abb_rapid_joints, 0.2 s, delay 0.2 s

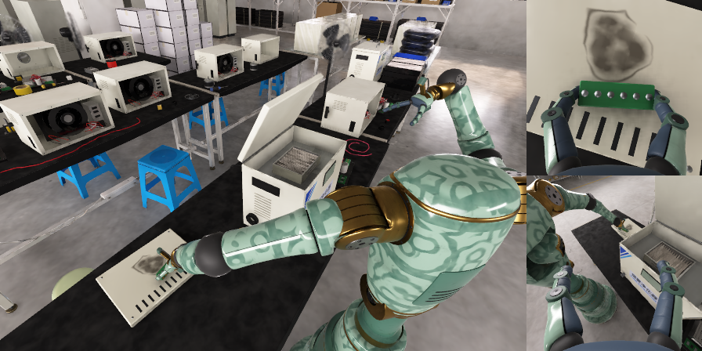R joints 66 45 -21 106 128 -92 60, 327 -108 510, -17 88 -45, 98 17 -3, 83, tips 0 -50 96, 0 49 97. L joints 20 70 -64 56 -149 20 1, 289 593 37, 36 50 -79, 80 -60 -1, 66, tips 0 42 97, 0 -35 97. Torso joints 458. Camera -250 397 803, 78 -17 -61, -20 -98 3
T_ROB_R: MoveAbsJ [65.6,45.1,-20.9,106.1,128.1,-92.4,60.5], vmax, fine, tool0;
T_ROB_R: g_MoveTo 83.2;
T_ROB_R: Set_thumb [0.0,-49.5,96.4];
T_ROB_R: Set_index [0.0,49.0,96.9];
T_ROB_L: MoveAbsJ [20.4,69.8,-64.5,56.1,-149.1,19.9,1.0], vmax, fine, tool0;
T_ROB_L: g_MoveTo 66.4;
T_ROB_L: Set_thumb [0.0,41.8,96.6];
T_ROB_L: Set_index [0.0,-35.5,96.7];
Set_torso [458.2];

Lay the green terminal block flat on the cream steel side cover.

T_ROB_R: MoveAbsJ [65.5,45.1,-20.9,106.1,128.1,-92.4,60.4], vmax, fine, tool0;
T_ROB_L: MoveAbsJ [20.4,68.6,-64.6,54.3,-149.1,19.2,0.6], vmax, fine, tool0;
T_ROB_L: g_MoveTo 72.8;
T_ROB_L: Set_thumb [0.0,45.8,96.1];
T_ROB_L: Set_index [0.0,-39.6,96.6];
